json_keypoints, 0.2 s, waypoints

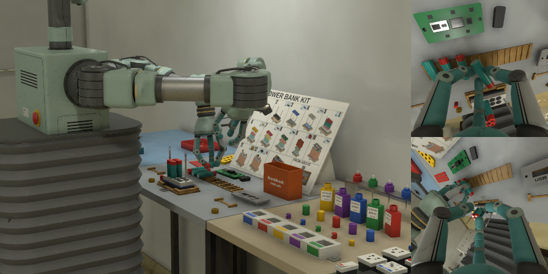R 496 -103 170, 0 51 -86, -79 -53 -31, 25, tips 0 -21 146, 18 10 147, -18 10 146. L 515 24 60, -1 -20 -98, 38 -91 18, 19, tips 0 21 146, 14 -10 145, -13 -9 145. Base. Camera -588 -1786 577, 50 84 -20, 86 -51 -1
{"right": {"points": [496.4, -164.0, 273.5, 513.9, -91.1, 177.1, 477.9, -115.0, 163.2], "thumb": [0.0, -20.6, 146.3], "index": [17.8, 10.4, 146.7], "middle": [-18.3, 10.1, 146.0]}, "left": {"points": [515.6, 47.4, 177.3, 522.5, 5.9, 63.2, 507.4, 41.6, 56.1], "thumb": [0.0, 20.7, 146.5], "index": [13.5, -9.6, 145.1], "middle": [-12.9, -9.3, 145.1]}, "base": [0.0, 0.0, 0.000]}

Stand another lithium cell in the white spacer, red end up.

{"right": {"points": [498.8, -151.1, 268.8, 520.5, -76.8, 174.4, 476.3, -85.3, 168.5], "thumb": [0.0, -20.8, 146.4], "index": [17.7, 10.2, 146.3], "middle": [-18.7, 10.2, 146.1]}, "left": {"points": [508.8, 66.3, 192.7, 517.2, 12.1, 85.3, 499.7, 27.7, 78.8], "thumb": [0.0, 14.5, 144.1], "index": [11.1, -6.5, 143.6], "middle": [-9.9, -5.5, 143.3]}, "base": [0.1, 0.1, 0.000]}
